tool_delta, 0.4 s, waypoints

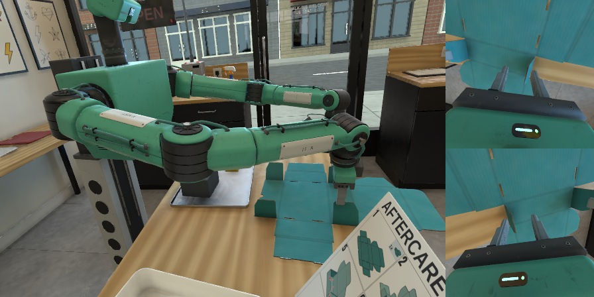R 282 428 631, 8 97 25, 28 -26 92, 47. L 339 428 818, -7 97 -25, 29 25 92, 47. Base. Camera 525, -4 38 92, 99 11 0

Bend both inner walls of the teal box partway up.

R554406467518500500517 L553594466482501500517 B500500500
